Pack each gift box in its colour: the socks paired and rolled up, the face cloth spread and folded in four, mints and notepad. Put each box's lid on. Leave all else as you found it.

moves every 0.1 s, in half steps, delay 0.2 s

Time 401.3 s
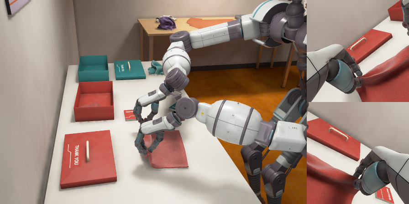C528 R495673537485599499401485494002t522549652i530571654m505572654e544614653 L501675482485599499599515506003t522452652i530429654m505429653e639628436

R528490501499500508500e498498504 L528490499501500508500
R530490499499500508500e498496502 L528488501499500508500
R528490501501500508500t501514495 L528490503499500508500
R524488502501500508500 L526490502501500508500
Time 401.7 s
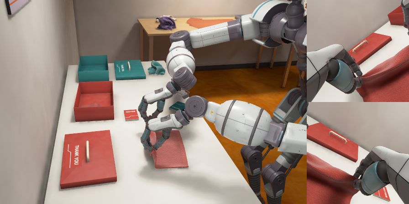C528 R501671537479598498402479495002t522549651i529571654m506572654e544613655 L506672483479598499598521505002t522452652i530429654m505429653e646629433

R516496501 L516496501501500506500
R506500499500500502500 L506500499
hold
hold
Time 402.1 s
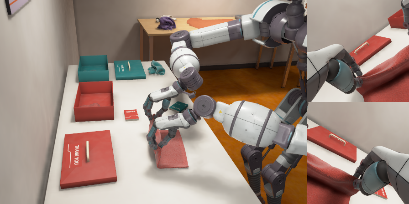C528 R505669538474597498404474495002t522549651i529571654m506572654e544614655 L511670483474597499596526505002t522451651i530428654m505429653e652630430

hold
hold
hold
L498500500
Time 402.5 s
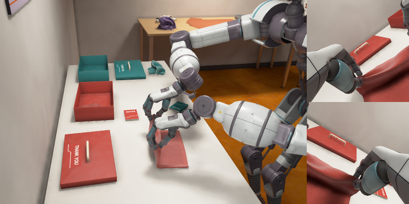C528 R505669538474597498404474495002t522549651i529571654m506572654e544614655 L511671483474597499596526505002t522451651i530428654m505429653e652630430

hold
hold
R500500502
hold
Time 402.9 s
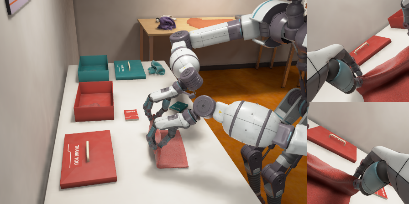C528 R505669538474597498404474495002t522549651i529571654m506572654e544614655 L510671483474597499596526505002t522451651i530428654m505429653e652630431

R506502501 L506502501
R518504500500500502500 L518504502500500502500
R526506502500500504500 L526506502500500504500e527498489
R528506501501500506500 L528506501501500506500
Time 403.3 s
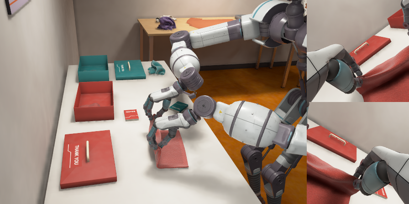C528 R506669538474597498404474495002t522549651i529571654m506572654e544614655 L511671483474597499596526505002t522451651i530428654m505429653e652630430

R528506501501500506500 L528506501499500506500
R528508501500500504500 L528510501500500504500
R526510502498500504500e502506496 L528510499500500504500
R528516501498500504500 L528516501500500504500
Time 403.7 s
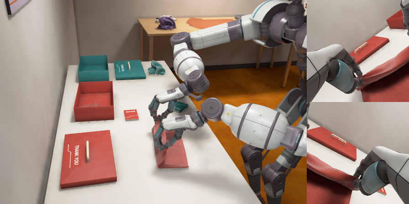C528 R512670538470595499405470494002t522549651i529571654m506572654e545616655 L517672484470595498595530505002t522451651i530428654m505429653e659630429

R530518501500500504500 L528518503500500504500
R530520501500500504500 L530520501498500504500
R522516500500500504500 L524516500
R510508501 L510508501500500502500
